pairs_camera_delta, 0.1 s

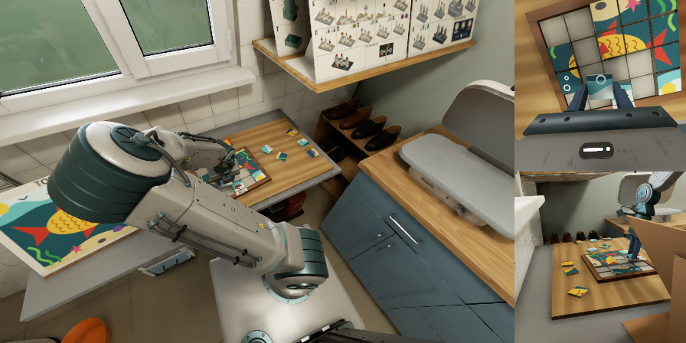R -132 37 771, -9 41 91, 93 -30 23, 47. Camera 1537, 0 -61 -79

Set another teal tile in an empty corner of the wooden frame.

position x=-28 y=+37 z=-19 rotation rx=-0.5 ry=-4.0 rz=-5.2 grip=-10
